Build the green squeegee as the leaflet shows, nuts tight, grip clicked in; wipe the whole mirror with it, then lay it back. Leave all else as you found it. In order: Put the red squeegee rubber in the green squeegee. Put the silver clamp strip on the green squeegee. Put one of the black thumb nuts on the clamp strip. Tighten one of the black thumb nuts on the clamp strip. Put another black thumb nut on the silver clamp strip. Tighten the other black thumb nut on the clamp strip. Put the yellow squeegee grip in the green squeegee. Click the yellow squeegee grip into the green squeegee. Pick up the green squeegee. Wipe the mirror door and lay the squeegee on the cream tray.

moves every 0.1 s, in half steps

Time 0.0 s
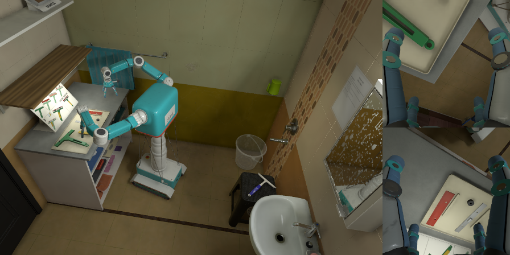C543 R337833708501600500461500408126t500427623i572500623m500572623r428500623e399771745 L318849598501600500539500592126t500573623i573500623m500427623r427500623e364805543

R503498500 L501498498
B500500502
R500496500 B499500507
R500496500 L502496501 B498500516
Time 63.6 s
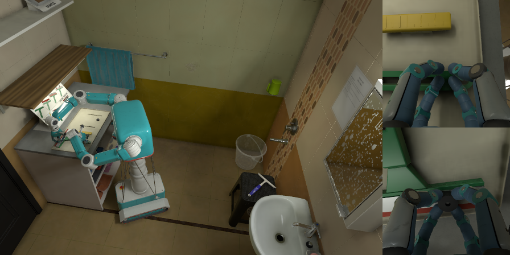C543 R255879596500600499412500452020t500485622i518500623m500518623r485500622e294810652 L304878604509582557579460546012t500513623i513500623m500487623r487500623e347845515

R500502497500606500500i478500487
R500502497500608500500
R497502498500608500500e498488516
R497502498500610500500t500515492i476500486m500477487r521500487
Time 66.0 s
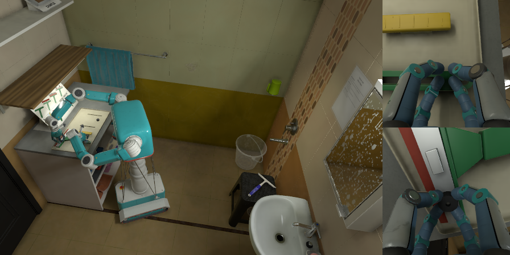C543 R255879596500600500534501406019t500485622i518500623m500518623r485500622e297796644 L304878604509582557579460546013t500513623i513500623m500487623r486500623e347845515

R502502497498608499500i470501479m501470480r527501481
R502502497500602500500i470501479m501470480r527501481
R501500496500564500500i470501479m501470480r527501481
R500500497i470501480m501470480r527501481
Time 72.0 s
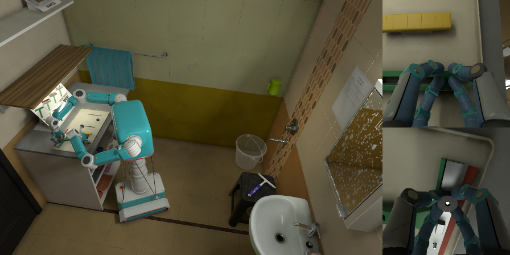C543 R255879596500600499432501573019t500485622i518500622m500517622r486500621e295807651 L304878604508582557579460546012t500513623i513500623m500487623r487500623e347845515

R497500498500604500500m500465472 Lr493500503
R498500496500604500500t500525483
R498500496500606500500 L502508497
R498502496500606500500i464500472m500464471r533500474
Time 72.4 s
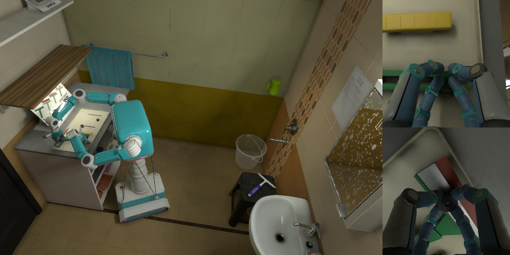C543 R255879596500600500503500600019t500485622i518500622m500517622r486500621e295806650 L304878604508582557579460546012t500513623i513500623m500487623r487500623e347845515

R498502496500604500500e502488511
R498502499500604500500
R500500497500604500500t500523485i467500476m500467476r530500478
R500500497500606500500t500520487i470500479m500470479r527500481 Lr493500504
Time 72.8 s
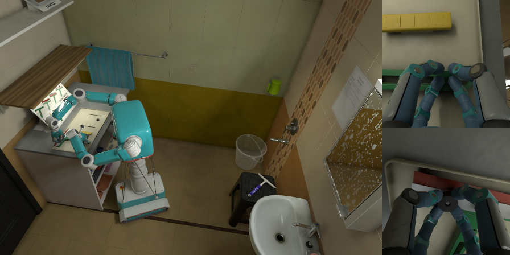C543 R255879596500600500572500569019t500485622i518500622m500517622r486500621e295803649 L304878604509582557579460546012t500513623i513500623m500487623r487500623e347846515

R500502497500606500500t500523485i467500476m500467475r530500478
R500502497500606500500t500525483i463500472m500464471r532500474
R500502497500600500500t500525482i462500471 Lm500497502r492500503
R502502497500582500500r531500475
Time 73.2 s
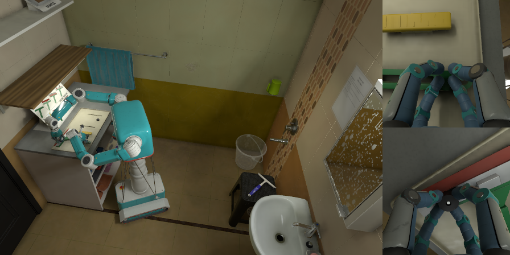C543 R255879596500600501600500502018t500486621i519500622m500517622r487500621e296801647 L304878604509582557579460546012t500513623i513500623m500487623r487500623e347846515

R503502495500560500500t500524483
R505502496498550499500
R505502496498550499500 Lr492500503
R505502496498550499500m501463470
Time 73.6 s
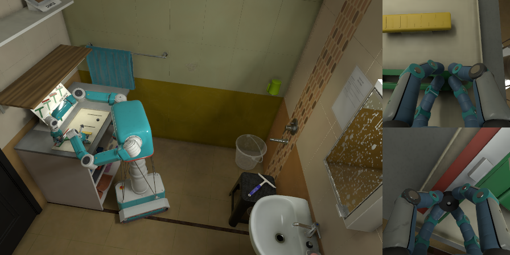C543 R254879596500600501595501470018t500486621i519500622m500517622r487500621e296800647 L304878604509582557579460546012t500513623i513500623m500487623r487500623e347846515

R506504495500550500500
R505502493500550500500
R503502492498546499500e501492513
R502502494498530499500t500522485i462501471m501463471r530501476 Lm500496501
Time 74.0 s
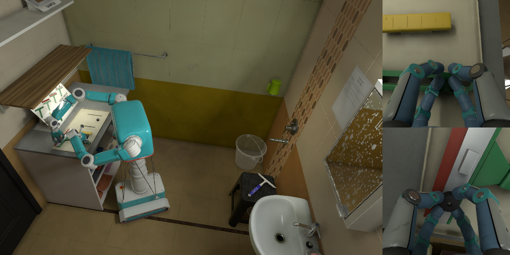C543 R255879596500600501579500439018t500487621i520500623m500518622r488500621e296799646 L304878604509582557579460546012t500513623i513500623m500487624r486500623e347845515

R502500494500514500500
R502502494i462501471m501463471r530501477
Ri462501471m501463471r529501477 Lm500497501r493500503
Rt500517489i469501480m501470479r523501484
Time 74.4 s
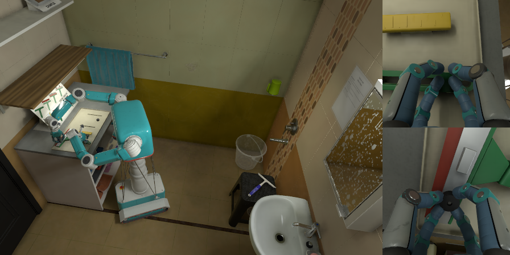C543 R255879596500600501578500437018t500486621i520500623m500518622r488500621e296798645 L304878604509582557579460546013t500513623i513500623m500486623r486500623e347845515

Rt500506497i488500495m501488495r509500496
Rt500499500i500500501m500501500r499500500
Rt500498500i501500500m500502500r498500500
Rt500498500i502500500m500503500r497500500
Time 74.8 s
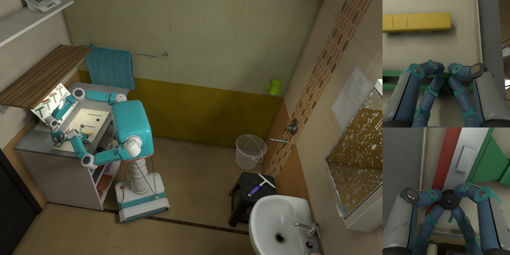C543 R255879595500600501577500436023t500483622i523500624m500520623r486500621e296798645 L304878604509582557579460546013t500513623i513500623m500486623r486500623e347845515

Rt500497499i503500499m500504499r496500499
Rt500494500i504500499m500505500r492500501 Lm500498501
Rt500493501r492500502
Rt500494501i501500500r493500502
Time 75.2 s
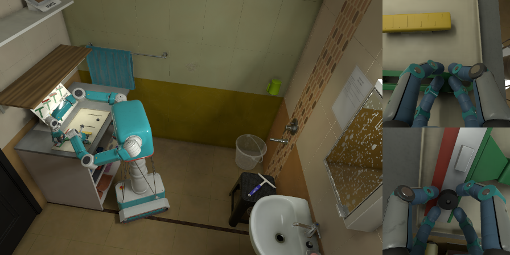C543 R255879595500600501577500436034t500477622i526500623m500524623r479500622e296798645 L304878604509582557579460546013t500513623i513500623m500486623r486500623e347845515

Rt500497501i499500500
R498502499 Lr494500503
R498492499r498500500
R500482497
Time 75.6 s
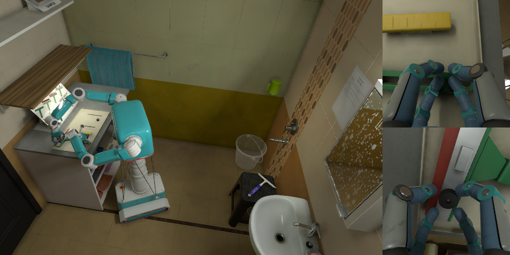C543 R255878596500600500577500436037t500475623i525500623m500524623r476500623e297798646 L304878604509582557579460546013t500513623i513500623m500486623r487500623e347845515

R500472497
R500468497
R500472497
R500482497500500500500 Lm500499501
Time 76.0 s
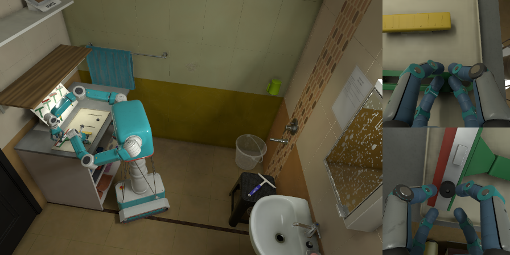C543 R255871596500600501577500436037t500475623i525500623m500524623r475500623e297794646 L304878604509582557579460546013t500513623i513500623m500486623r487500623e347845515

R498492496
Lr493500502
R500502497
hold
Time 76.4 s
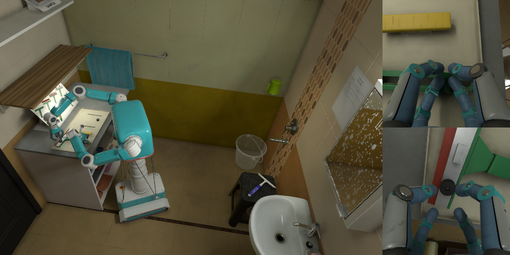C543 R255870595500600500577500436037t500475623i525500623m500524623r475500623e298793647 L304878604509582557579460546012t500513623i513500623m500487623r487500623e347845515

R500502500i501500500
R504504508500496500500t500504498i494500498m500495498r506500498 Lr494500503
R510504517500490500500t500502500i499500500m500499500r501500500
R522504528500484500500t500505498i493500498m500493498r507500498
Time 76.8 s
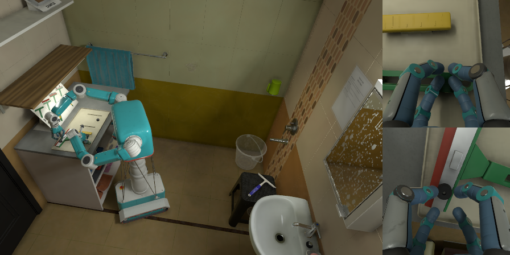C543 R257870598500600500580500440032t500477622i523500622m500522622r477500622e298792649 L304878604509582557579460546012t500513623i513500623m500487623r487500623e347845515

R529504538500480500500t500510497i486500495m500486495r514500495
R537504548500476500500t500501500i498500500m500498500r502500500
R541504556501472498500t500495502i506500502m500506502r494500502 Lm500497501
R544506558501470498500i509500504m500510504
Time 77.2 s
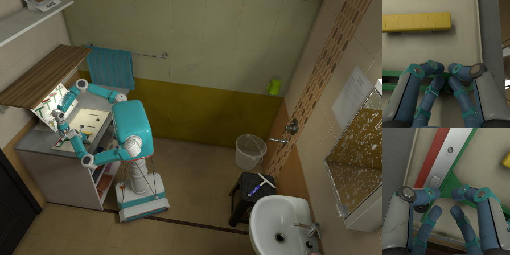C543 R266871610500600500590500456028t500478622i520500622m500519622r480500622e299788662 L304878604509582557579460546012t500513623i513500623m500487623r487500623e347845515

R545506561500468500500m500506502r494500502
R546506562500468500500
R546504562501468498500i501500500
R545504561501468498500
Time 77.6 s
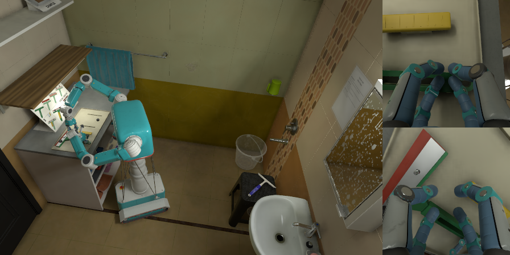C543 R275871622500600500597500476034t500476623i524500623m500523623r476500623e304785677 L304878604509582557579460546012t500513623i513500623m500487623r487500623e347845515

R543506560500470500500
R546506560500470500500e541500583
R546506560501470498500
R546504560501468498500
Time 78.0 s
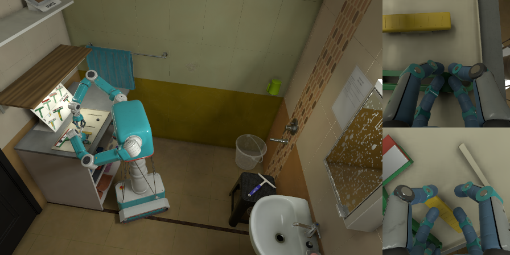C543 R286872638499600500600501502034t500476623i524500623m500523623r476500623e311784692 L304878604509582557579460546012t500513623i513500623m500487623r487500623e347845515

R545506561501468498500
R545506561501470498500
R545506561501470498500
R545506561500470500500
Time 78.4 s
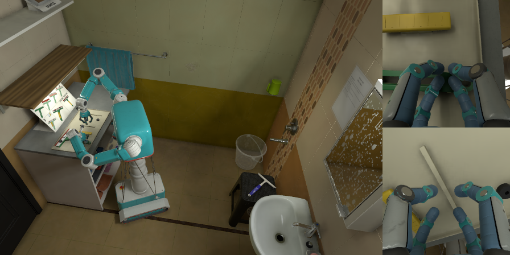C543 R296873652500600500597500525034t500476623i524500623m500523623r476500623e322787707 L304878604509582557579460546012t500513623i513500623m500487623r487500623e347845515

R546506560500470500500
R544504558503470500500 Lm500497501
R542504555503470500500
R535504547501474498500
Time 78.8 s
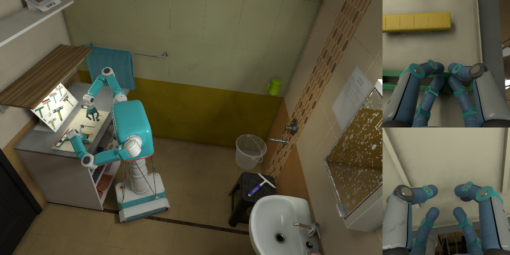C543 R305873665499600500589501546034t500476623i524500623m500523623r476500623e337792720 L304878604509582557579460546012t500513623i513500623m500487623r487500623e347845515

R529504538501480498500
R520504524500486500500
R511504515500492500500
R504502505501496498500 Lm500497501
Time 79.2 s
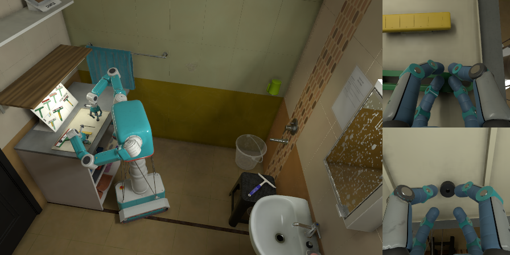C543 R310873671499600500584501554034t500476623i524500623m500523623r476500623e347795725 L304878604509582557579460546012t500513623i513500623m500487623r487500623e347845515

hold
hold
R498502496500500500500
hold
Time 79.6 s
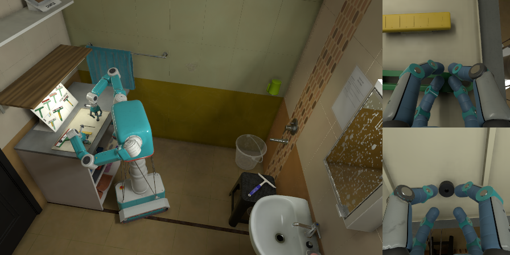C543 R309873671500600500584500555034t500476623i524500623m500523623r476500623e347795726 L304878604509582557579460546012t500513623i513500623m500487623r487500623e347845515

R501510496
R500522497
R500532497
R500534497
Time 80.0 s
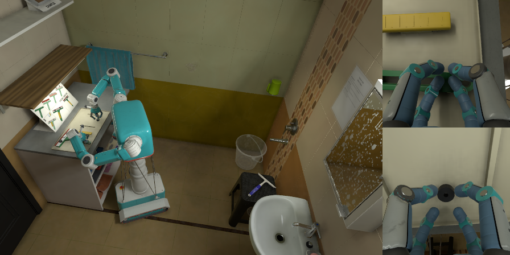C543 R310878671500600500584500555034t500476623i524500623m500523623r476500623e346795725 L304878604509582557579460546012t500513623i513500623m500487623r487500623e347845515

R498530496
R498528496
R498520496
hold
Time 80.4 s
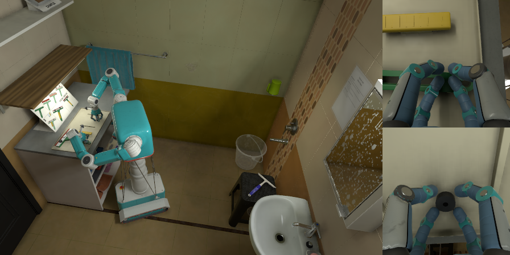C543 R310882672500600500584500555034t500476623i524500623m500523623r476500623e343795724 L304878604509582557579460546012t500513623i513500623m500487623r487500623e347845515

R499504494
Rt500504500i496500500m500496500r504500500
Rt500505500i495500500 Lm500497502
Rt500505500i495500500m500495500r505500500 Lr493500504
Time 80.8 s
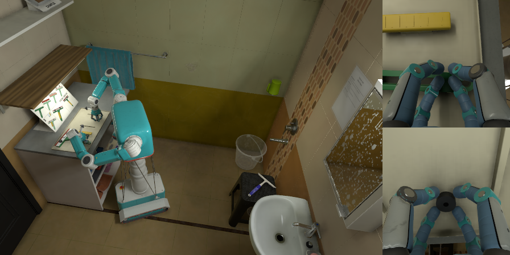C543 R310883671500600500584500555028t500480623i521500623m500521623r479500623e343795724 L304878604509582557579460546012t500513623i513500623m500487623r487500623e347845515

Rt500505500i495500500m500495500r505500500
Rt500505500i495500500m500495500r505500500
Rt500501500i499500500m500499500r501500500 Lr493500503
Rt500504497i493500496m500493496r507500496 Lm500497501
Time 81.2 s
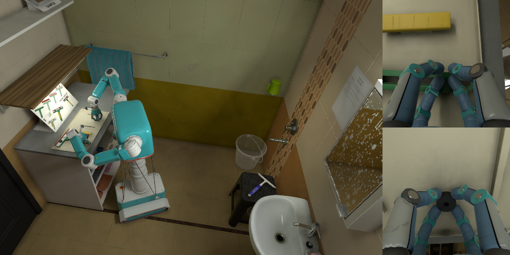C543 R310882671500600500584500555023t500482624i518500624m500519624r481500624e343795724 L304878603509582557579460546012t500513623i513500623m500487624r487500624e347845515

Rt500508495i487500493m500486493r513500493
Rt500511494i484500491m500483491r516500491
Ri485500492m500485492r515500492 Lr492500502
Ri486500493r515500493
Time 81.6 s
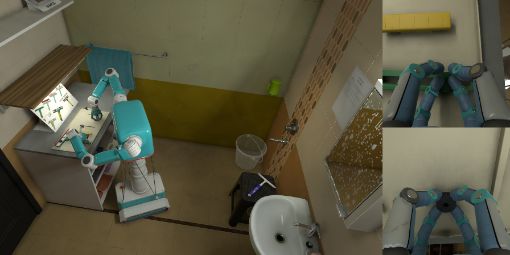C543 R310883671500600500584500555020t500483622i516500622m500517622r483500622e343795724 L304878604509582557579460546012t500513623i513500623m500487623r487500623e347845515

hold
Lm500497501
hold
hold
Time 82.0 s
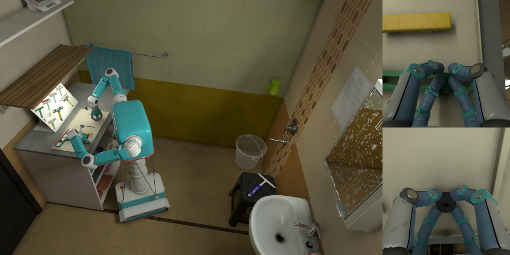C543 R310883671500600500584500555020t500483622i517500622m500517622r483500622e343795724 L304878604509582557579460546012t500513623i513500623m500487623r487500623e347845515

hold
R497502493
hold
hold
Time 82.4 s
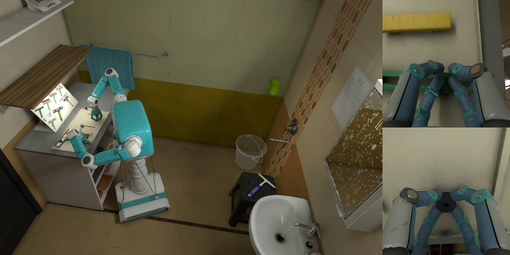C543 R309883671500600500584500555020t500483622i517500622m500517622r483500622e342795724 L304878604509582557579460546012t500513623i513500623m500487623r487500623e347845515

hold
R500488497
R499472494
R497462493
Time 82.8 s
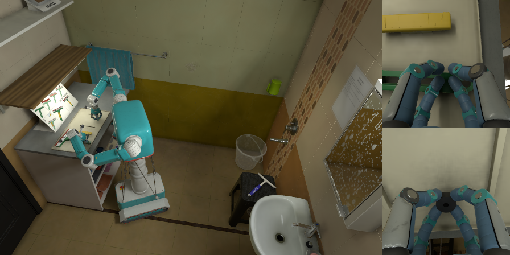C543 R309878671499600500584500555020t500483622i517500622m500517622r483500622e344795724 L304878604509582557579460546012t500513623i513500623m500487623r487500623e347845515

R496460492500498500500 Lr493500503
R489466485500494500500
R480476476501490498500
R467488464501482498500
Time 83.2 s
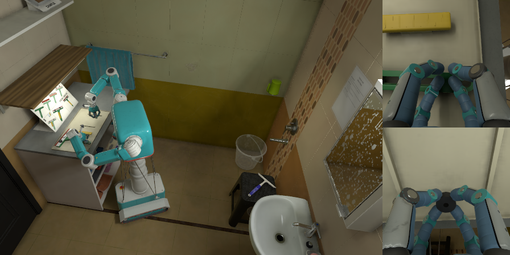C543 R306871668499600500580500560020t500483622i517500622m500517622r483500622e344794724 L304878604508582557579460546012t500513623i513500623m500487623r487500623e347845515

R453498452500476500500
R446502445500472500500
R446502442500470500500e442484457
R444502441500468500500
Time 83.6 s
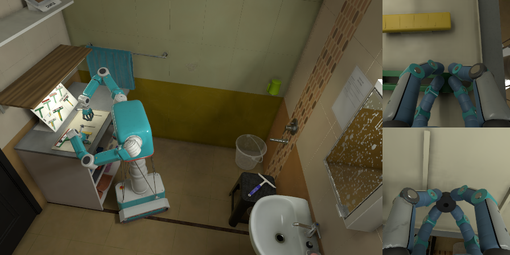C543 R295871657500600500566500576020t500483622i516500622m500517622r483500622e329789714 L304878604509582557579460546012t500513623i513500623m500487623r487500623e347845515

R444502441500468500500
R444502441500470500500
R443502442500470500500 Lr493500504
R443502442500470500500
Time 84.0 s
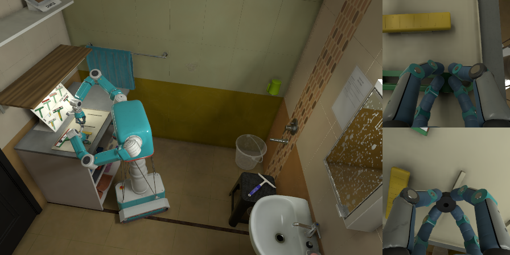C543 R285871646500600501549500587020t500483622i516500622m500517622r483500622e316787701 L304878604509582557579460546012t500513623i513500623m500487623r487500623e347845515

R445502443500470500500
R445502443499468502500
R446502442499468502500e470510456 Lr492500503
R446504445500470500500
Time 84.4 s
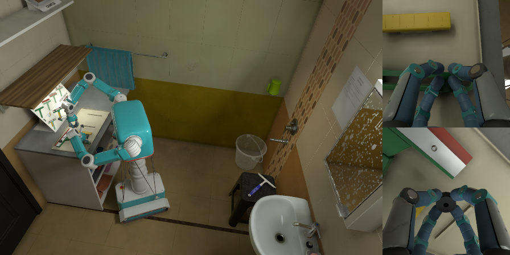C543 R271871633499600500524500597020t500483622i516500622m500517622r483500622e307788688 L304878604509582557579460546013t500513623i513500623m500486623r487500624e347845515

R449502447500472500500
R456502454500476500500
R463502462500480500500
R472504473500486500500
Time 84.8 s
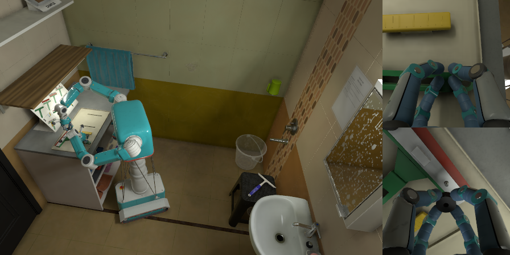C543 R262871624500600500507500600020t500483622i516500622m500517622r483500622e302791677 L304878604509582557579460546013t500513623i513500623m500486623r487500624e347845515

R481502482499484502500
R493502490500452500500 Lm500498501
R498502496500416500500 Lr492500502
R500502497500398500500e502514521
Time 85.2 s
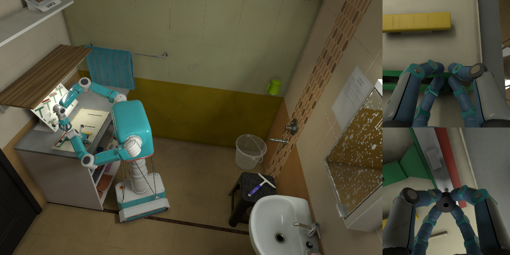C543 R261871622500600500473500596020t500483622i516500622m500517622r483500622e300793676 L304878604509582557579460546013t500513623i513500623m500486623r487500623e347845515

R498502499500394500500
R500502497500394500500 Lr492500503
R500504497500394500500
R500504497502394501500e503512520
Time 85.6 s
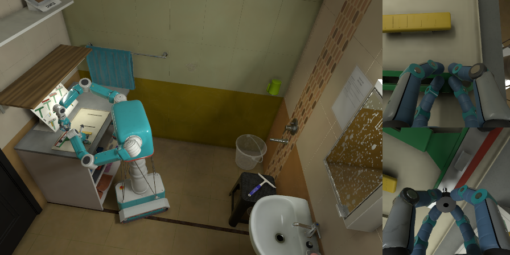C543 R261871622500600499408500540020t500483622i516500622m500517622r483500622e300796677 L304878604509582557579460546012t500513623i513500623m500487623r487500623e347845515

R500504497503394500500
R500502497501394498500
R500502497500402500500
R498502499500438500500
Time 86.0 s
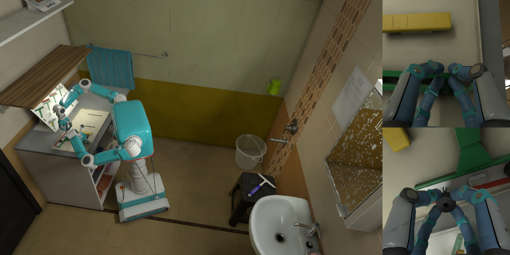C543 R261871622500600499405500469020t500483622i516500622m500517622r483500622e300798678 L304878604509582557579460546012t500513623i513500623m500487623r487500623e347845515

R500502497
hold
hold
R500502497500500500500
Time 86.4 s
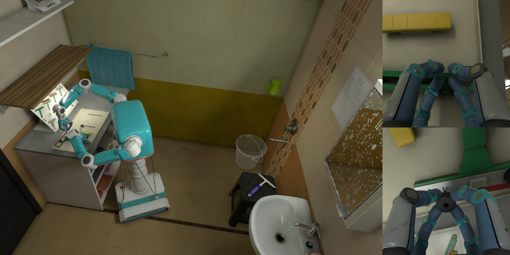C543 R261871622500600500406500465020t500483622i516500622m500517622r483500622e300798678 L304878604509582557579460546012t500513623i513500623m500487623r487500623e347845515

Lm500498502
R501508498
R501520498
R502528501 Lr493500503
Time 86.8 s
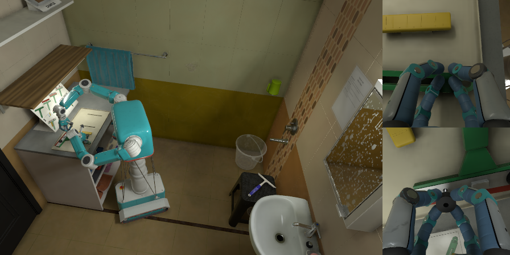C543 R261873623500600500407500464020t500483622i516500622m500517622r483500622e300799678 L304878604509582557579460546012t500513623i513500623m500488624r486500623e347845515

R501528498 Lm500497501
R500520497
R498512496
R500508497 Lr493500504
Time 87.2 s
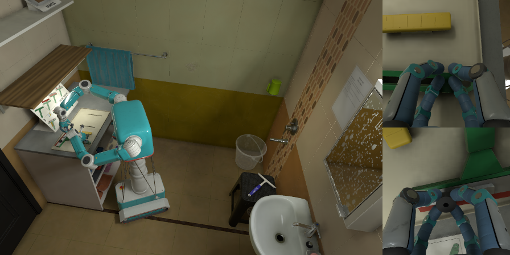C543 R261877623500600500407500464020t500483622i516500622m500517622r483500622e299801678 L304878604509582557579460546012t500513623i513500623m500487623r486500623e347845515

R501508498
R501508498 Lm500496501
hold
R498508499
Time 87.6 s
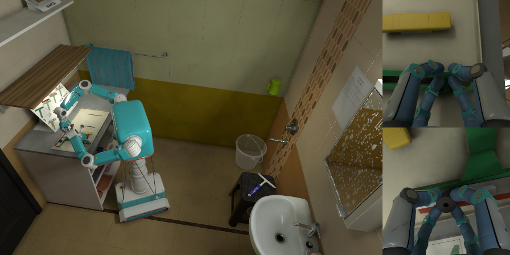C543 R261878623500600499407500464020t500483622i516500622m500517622r483500622e299801678 L304878603509582557579460546013t500513623i513500623m500487623r487500624e347845515

R500510497
Lr492500503
hold
hold
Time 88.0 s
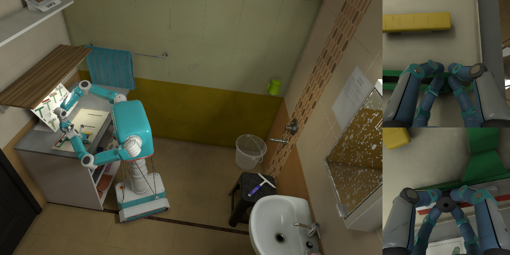C543 R261879623500600500406500465020t500483622i516500622m500517622r483500622e299802678 L304878604509582557579460546013t500513623i513500623m500486623r487500624e347845515

R501502496500544500500t500515492i479499488m500477487r522499487e505496513
R501502496500590500500t500520489i473499483m500472482r528499482 Lr492500502
R501502496500608500500t500520488i473499482m500471481r528499481 Lm500498501
R500502497500606500500i473499482r528499481e505494511
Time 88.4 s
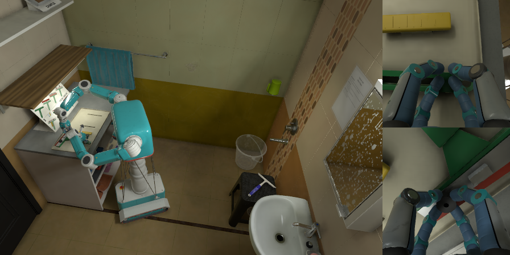C543 R261879623500600500403500526019t500484622i516500622m500517622r483500622e299800677 L304878604509582557579460546013t500513623i513500623m500487623r487500623e347845515

R500502497500608500500i473499482r528499481
R501502496500608500500i473499482
R501502496500608500500
R501502496500608500500e506492512
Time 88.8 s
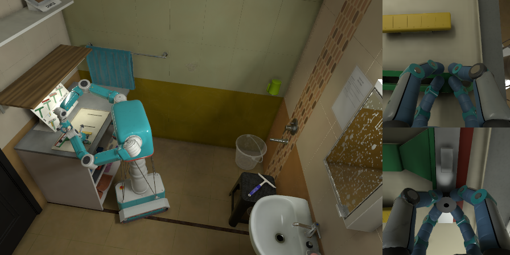C543 R261879623500600500452500588019t500484622i516500622m500517622r483500622e299798676 L304878604509582557579460546012t500513623i513500623m500487623r486500623e347845515

R501502496499610502500 Lr493500503
R501502496500608500500
R501502496498608499500
R501502496500608500500e504492508
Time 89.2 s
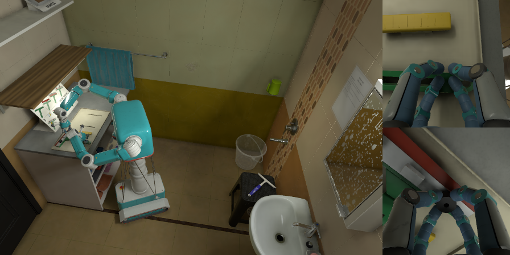C543 R261879623500600500521500598019t500484622i516500622m500517622r484500622e299796675 L304878604509582557579460546012t500513623i513500623m500487623r486500623e347845515

R502502497500608500500
R502502497500608500500
R502502497500608500500
R501502496500608500500e505490506
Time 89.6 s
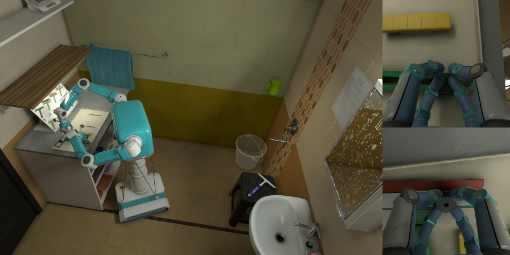C543 R261879623499600500590500544019t500484622i516500622m500516622r484500622e300793673 L304878604509582557579460546012t500513623i513500623m500487623r486500623e347845515

R501502496500610500500
R501502496500608500500
R501502496498608499500 Lr493500504
R501502496498608499500e505490503
